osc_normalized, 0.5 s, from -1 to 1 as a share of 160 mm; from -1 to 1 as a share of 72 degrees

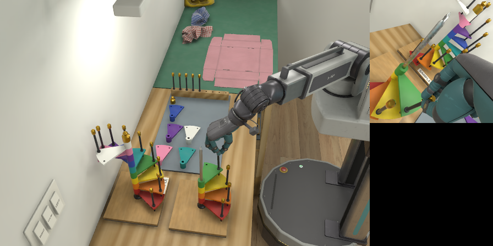R 454 520 1049, -2 -1 -100, 94 34 -2, 1, tips 15 39 121, 23 49 119, 6 60 123, -8 29 64, -17 31 57. Base. Camera 290 1380 1966, 23 -71 -67, -96 -27 -4

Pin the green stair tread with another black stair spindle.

[-0.038, 0.016, -0.019, 0.000, 0.000, 0.000, 1.00, 0.000, 0.000, 0.000, 0.000, 0.000, 0.000, 0.000, 0.000, 0.000, 0.000, 0.000, 0.000, 0.000, 0.000, 0.000, 0.000, 0.000, 0.000]
